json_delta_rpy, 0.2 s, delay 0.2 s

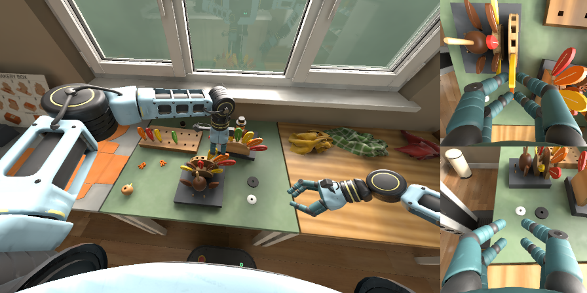R 324 -231 134, 2 73 -68, 100 -1 2, 23, tips 19 -20 131, 19 20 131, -19 20 131, -19 -20 131. L 482 45 168, -1 4 -100, 100 1 -1, 7, tips 19 10 131, 19 -14 131, -19 -7 130, -19 8 131. Base. Camera 129 5 633, 62 6 -78, 9 -100 0

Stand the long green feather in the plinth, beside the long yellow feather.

{"left": {"position": {"x": 0.7, "y": -2.5, "z": 21.6}, "rotation": {"roll": -0.2, "pitch": 0.0, "yaw": 2.0}, "grip": 0.26, "thumb": {"thumb_x": -0.1, "thumb_y": 1.1, "thumb_z": 0.0}, "index": {"index_x": 0.0, "index_y": 2.4, "index_z": -0.1}, "middle": {"middle_x": 0.0, "middle_y": -1.5, "middle_z": -0.1}, "ring": {"ring_x": 0.0, "ring_y": 1.6, "ring_z": -0.1}}}
